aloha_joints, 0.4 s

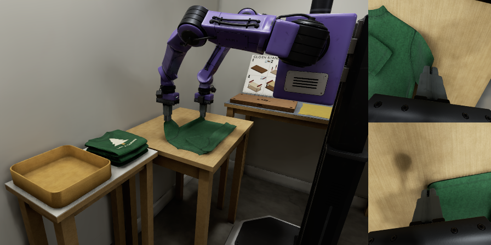R joints 116 -9 0 87 16 -33 -80, 524 -189 759, 0 0 -100, -100 0 0, 3. L joints 101 9 45 69 -41 -66 -27, 578 86 807, 0 0 -100, 100 -1 0, 3. Torso joints 737. Base. Camera 27 920 1149, 46 -82 -34, -87 -50 4
[1.769, 0.162, 0.783, 1.197, -0.717, -1.149, -0.477, 0.03, 2.018, -0.163, 0.008, 1.525, 0.280, -0.569, -1.391, 0.03, 0.737, 0.000, 0.000, 0.000]

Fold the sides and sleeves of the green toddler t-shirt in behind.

[1.901, 0.234, 0.751, 1.441, -0.784, -1.042, -0.397, 0.04, 2.068, -0.164, 0.020, 1.610, 0.266, -0.491, -1.416, 0.04, 0.737, 0.000, 0.000, 0.000]
